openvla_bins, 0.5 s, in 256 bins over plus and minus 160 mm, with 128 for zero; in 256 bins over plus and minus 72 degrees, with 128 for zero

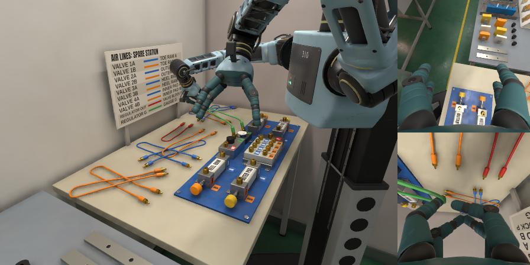R -4 -145 1189, 34 55 76, -87 -12 48, 11, tips 20 -39 132, 19 -12 115, -19 5 125, -19 -5 125. L 62 -41 536, -22 95 -24, -94 -13 32, 112, tips 19 66 131, 19 -66 131, -19 -66 131, -19 66 131. Base. Camera 495, -2 -92 -40

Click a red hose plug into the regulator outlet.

127 129 127 128 129 127 95 127 117 131 128 148 132 128 151 133 128 105 133 126 129 128 128 128 128 255 128 128 128 128 128 128 128 128 128 128 128 128 128 128 128
